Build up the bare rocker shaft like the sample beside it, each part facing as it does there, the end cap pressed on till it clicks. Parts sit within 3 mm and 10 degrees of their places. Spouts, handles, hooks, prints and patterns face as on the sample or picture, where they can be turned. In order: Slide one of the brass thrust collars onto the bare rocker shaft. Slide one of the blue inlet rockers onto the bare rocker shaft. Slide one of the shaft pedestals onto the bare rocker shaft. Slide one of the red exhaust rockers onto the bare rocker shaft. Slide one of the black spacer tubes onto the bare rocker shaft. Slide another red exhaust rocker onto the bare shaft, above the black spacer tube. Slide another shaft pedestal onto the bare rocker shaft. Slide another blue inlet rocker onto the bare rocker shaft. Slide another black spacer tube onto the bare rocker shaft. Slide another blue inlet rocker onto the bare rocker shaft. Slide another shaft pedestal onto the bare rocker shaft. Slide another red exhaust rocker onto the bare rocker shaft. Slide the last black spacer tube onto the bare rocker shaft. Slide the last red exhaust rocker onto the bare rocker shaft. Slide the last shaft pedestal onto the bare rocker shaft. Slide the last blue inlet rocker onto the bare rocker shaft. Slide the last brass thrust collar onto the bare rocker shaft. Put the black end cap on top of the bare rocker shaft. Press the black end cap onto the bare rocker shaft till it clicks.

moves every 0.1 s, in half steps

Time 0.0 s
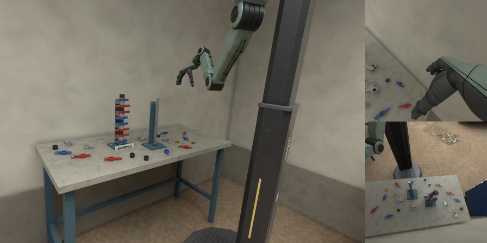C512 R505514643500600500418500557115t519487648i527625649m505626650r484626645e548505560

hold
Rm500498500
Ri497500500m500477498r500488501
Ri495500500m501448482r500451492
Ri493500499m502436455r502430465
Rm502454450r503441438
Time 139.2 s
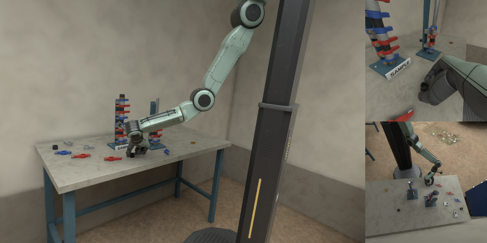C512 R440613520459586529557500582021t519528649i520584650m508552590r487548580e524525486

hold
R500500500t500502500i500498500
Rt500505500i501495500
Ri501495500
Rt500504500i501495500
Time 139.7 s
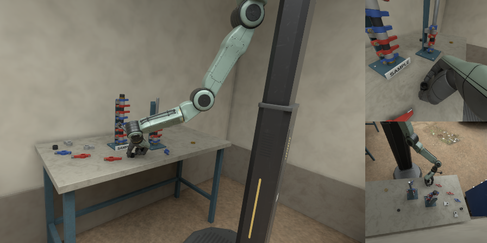C512 R440613520459586529557500582015t520532649i521580650m508552590r487548580e524525486

Rt500504500i500495500
Rt500504500i500495500
Rt500504500i500495500
Rt500504499i501495499m500500499r500500499
Rt501510497i502490497m500499496r500500496
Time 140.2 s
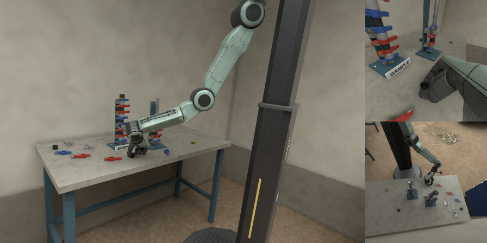C512 R440613520459586529557500582011t520534649i521576651m508553590r487548580e524525486

Rt501515496i502485495
Rm500500496r500500496
R500492500t501516495i502485495m500500496r500500497
R500486500t501516496m500500496r500500497
R500478500m500500496r500500497
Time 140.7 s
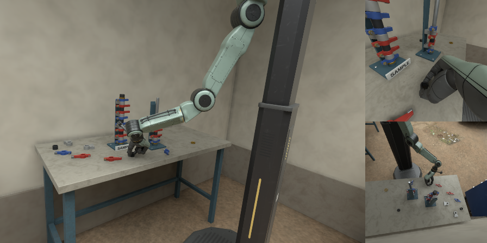C512 R440612520459586529557500582009t520535648i521575650m508552583r487549574e525526486

R500472500m500500496r500501497
R500472500
R500478500m500500496r500501497
hold
R500498500m500501497r500501497
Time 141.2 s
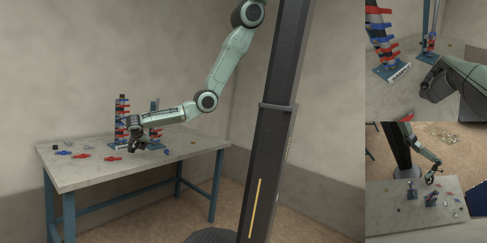C512 R440606520459587529557500582009t519535649i521575650m508552577r487550570e528527487

hold
hold
R500472500m500501500r500501499
R500442500
R502420504
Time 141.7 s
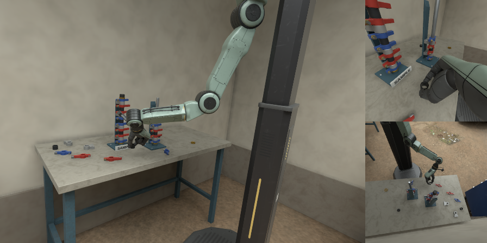C512 R440597520459587529557500582010t519535649i521575650m508554576r487551567e530528487

R505406510
R510402521
R516404533
R521406545500498500500
R524410550
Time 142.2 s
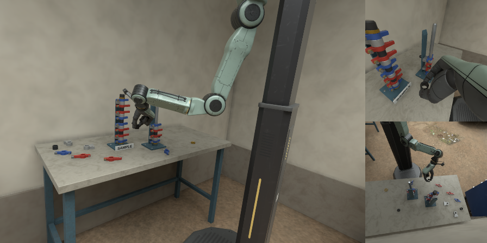C512 R444570528458587527556501583010t519535649i521575650m508554576r487551567e538530490

R526414554
R526414558502500500500
R528416560
R530420562502500500500
R531420564
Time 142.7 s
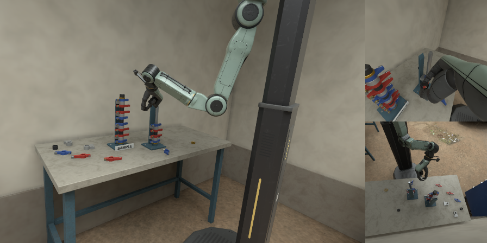C512 R451549542458587527555501583010t519535649i521575650m508554576r487551567e542531493

R531422564502498500500
R531424566
R531428566
R531438564502500500500
R528452560
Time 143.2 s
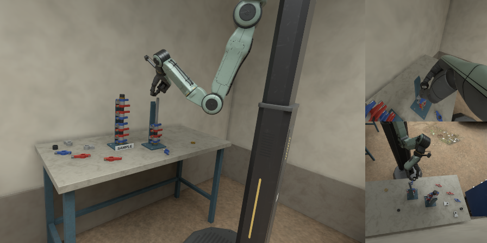C512 R461528562458587526554501584010t519535649i521575650m508554576r487551567e539530498

R526472554
R521492545502500500500
R512510527t502516496
R507518514
R502516504
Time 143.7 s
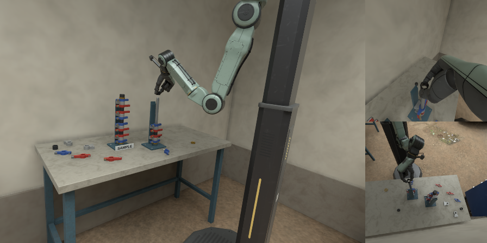C512 R465528570458587527554500584010t519535649i521575650m508554576r487551567e541531501

R500510500
hold
R500502500
hold
hold
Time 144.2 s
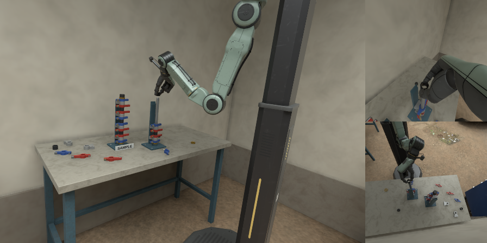C512 R465529570458586527554500584010t519535649i521575650m508554576r487551567e542531501

R500510498
R500520496
R500524498
R500524500
R500524500
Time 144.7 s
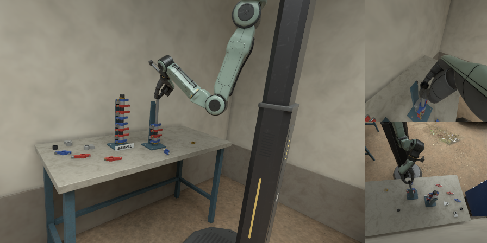C512 R465535570458587527554500584010t519535649i521575650m508554576r487551567e544531499

R500526500
R500536500
R500550500
R500570500
R500584500
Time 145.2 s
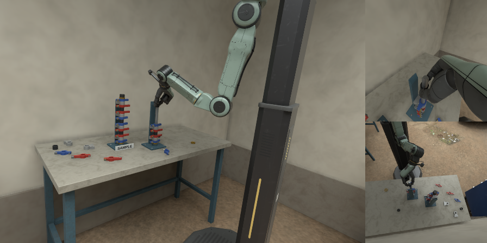C512 R465550570458587527554500584010t519535649i521575650m508554576r487551567e549532497

R500590500
R500588500
R500580500
R500568500
R500550500
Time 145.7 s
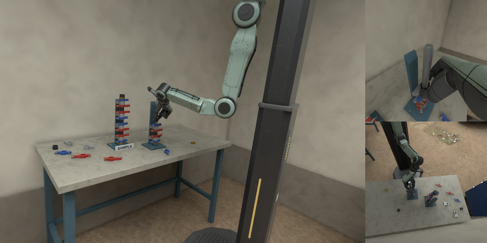C512 R465570570458586527554500584010t519535649i521575650m508554576r487551567e555533495

R500532500
R500514500
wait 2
R500500500t501508498i501493498
Rt499500500i500499500
Rt500499500i500501500
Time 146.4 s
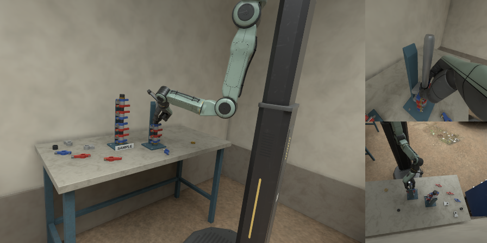C512 R465574570458586527554500584010t520535649i521576650m508554576r487551567e555533495

Rt500499500
Rt500499500i500501500
hold
Rt500495500i499505500m500500501r500500501
Ri499506500m500501504r500498506
Rm500499508
Rt500499500m500499505r500499506
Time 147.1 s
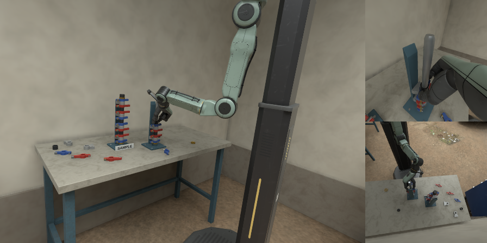C512 R465574570458586527554500584020t519529649i520583650m508554580r487550572e555533495

Rm500499507r500499506
Rm499499506r500499506
R508498495m500499505
R519494489m500500503
R531490482r500500501
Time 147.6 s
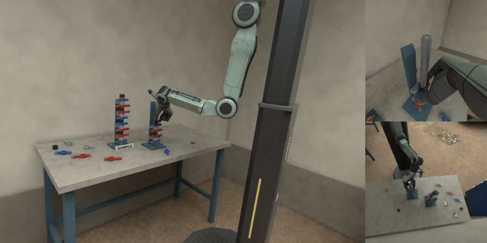C512 R467574569458586527554500584020t519529649i520584650m508552588r487548579e558533494

R538490475
R538490475
R535490478
R529492482
R521494488
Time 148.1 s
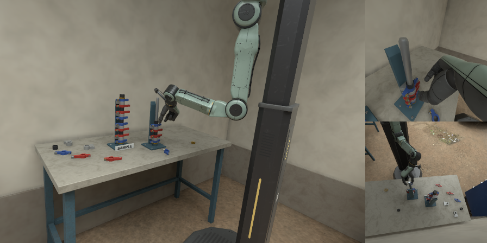C512 R476571563458586527554500584020t519529649i520584650m508552589r487548580e568533490

R512496493
hold
hold
hold
B500500501
B500500505
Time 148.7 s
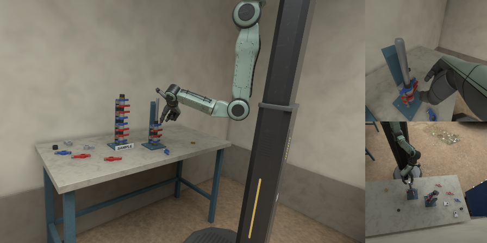C512 R478570561458586527554500584020t519529649i520584650m508552589r487548580e569533490

B500500510
B500500516
B500500521
B500500526
B500500531
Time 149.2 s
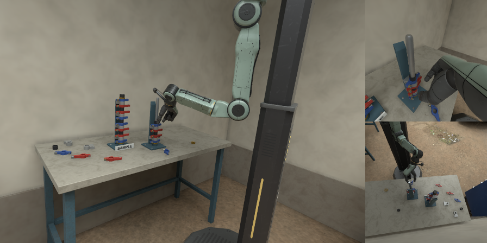C512 R473570555456586524548500588020t519529649i520584650m508552589r487548580e569533489

R500500498 B500500535
B500500539
B500500544
B500500548
B500500551
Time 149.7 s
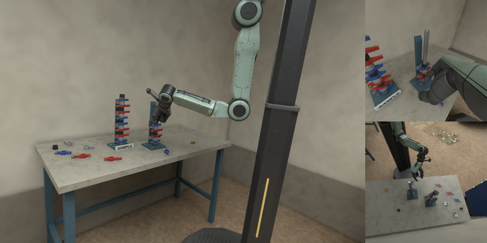C512 R462570536453586517533500594020t519529649i520584650m508552589r487548580e567533487

B500500554
B500500558
B500500561
B500500563
R500500498 B500500565
